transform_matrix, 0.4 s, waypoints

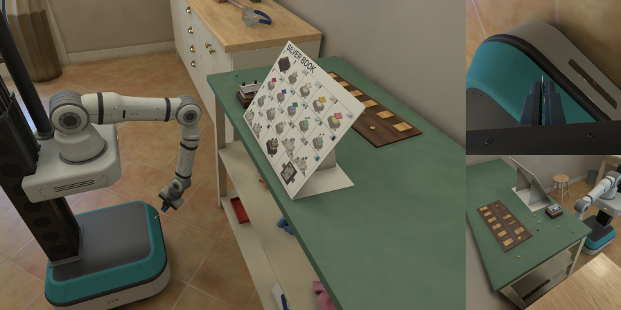R 293 81 272, -43 22 -88, 59 -67 -46, 4. Base. Camera 291 -1033 1506, 23 73 -64, 95 -31 -1
matrix: 0.683 0.589 -0.432 0.293 0.713 -0.667 0.218 0.081 -0.159 -0.456 -0.875 0.272; gripper: 0.004
base: 0.000 0.000 0.000

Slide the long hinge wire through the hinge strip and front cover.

matrix: 0.684 0.589 -0.431 0.294 0.712 -0.667 0.218 0.081 -0.159 -0.456 -0.876 0.276; gripper: 0.000
